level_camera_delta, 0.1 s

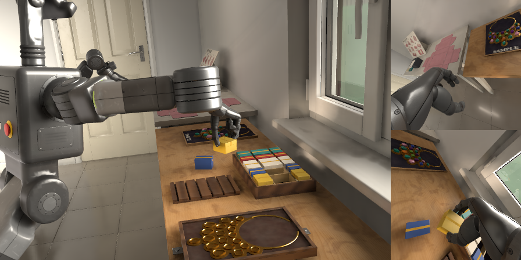R 65 365 1130, -1 100 0, 75 1 66, 49, tips 15 14 124, 24 78 125, 6 79 125, -10 42 57, -22 41 52. L -338 294 1581, 0 100 0, -72 0 -70, 47, tips 15 -16 125, 24 -78 125, 6 -78 126, -10 -40 66, -22 -39 59. Base. Camera 466, -2 28 96, 100 8 0

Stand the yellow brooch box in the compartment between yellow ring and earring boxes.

R536500454500472499485t501508499i499496499m500495499r499501499l500501499 L500500500500500500500t500500500i500500500r500500500l500500499 B500500500
